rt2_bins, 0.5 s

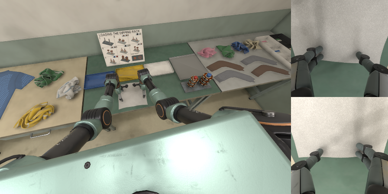R 575 -100 20, 1 4 -100, 100 -5 1, 83, tips 0 -51 146, 12 49 147, -12 50 147. L 585 91 19, 1 -5 -100, -100 5 -1, 84, tips 0 51 145, 12 -49 147, -12 -50 147. Base. Camera 118 -15 769, 47 -11 -88, -23 -97 0

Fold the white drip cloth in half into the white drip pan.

0 128 129 123 128 128 128 86 128 128 128 128 128 128 128 128 128 129 128 123 128 128 128 85 128 128 128 128 128 128 128 128 128 128 128 128
